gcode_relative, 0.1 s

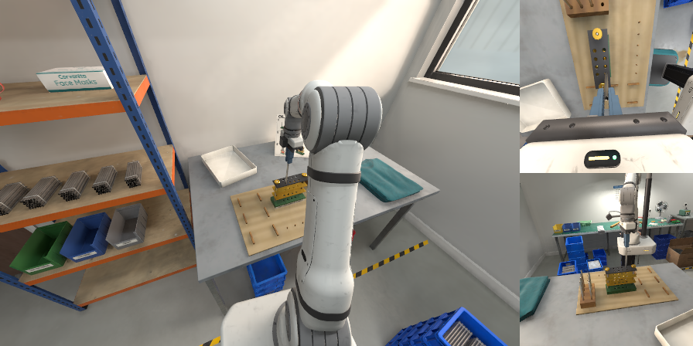R 581 -126 1120, 0 0 -100, -99 -14 1, 7. Base. Camera 7 132 1559, 75 -17 -64, -22 -98 0

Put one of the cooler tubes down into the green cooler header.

G91 G1 X0.6 Y-0.1 Z-13.8 A0.0 B0.0 C0.0 S0.0
